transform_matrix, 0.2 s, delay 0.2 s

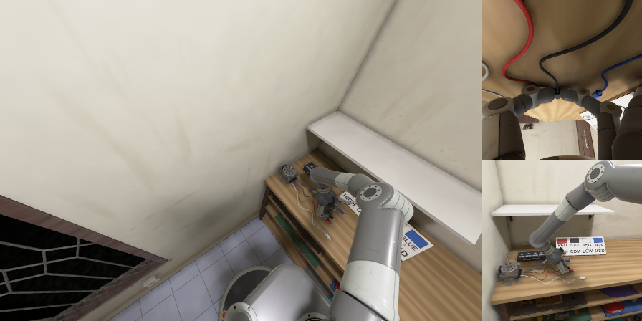R 616 162 8, 1 -60 -80, 99 -9 8, 7, tips 0 -23 157, 30 126 155, 0 7 161, -30 125 157. Base. Camera -14 216 954, 38 49 -78, 79 -61 0
matrix: 0.119 0.993 0.011 0.616 0.796 -0.089 -0.598 0.162 -0.593 0.080 -0.801 0.008; gripper: 0.007; thumb: 0.000 -0.023 0.157; index: 0.030 0.126 0.155; middle: 0.000 0.007 0.161; ring: -0.030 0.125 0.157
base: 0.000 0.000 0.000

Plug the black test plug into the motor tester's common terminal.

matrix: 0.116 0.993 0.002 0.614 0.795 -0.091 -0.600 0.162 -0.596 0.071 -0.800 0.004; gripper: 0.000; thumb: 0.000 -0.017 0.156; index: 0.030 0.117 0.164; middle: 0.000 0.001 0.157; ring: -0.030 0.116 0.164
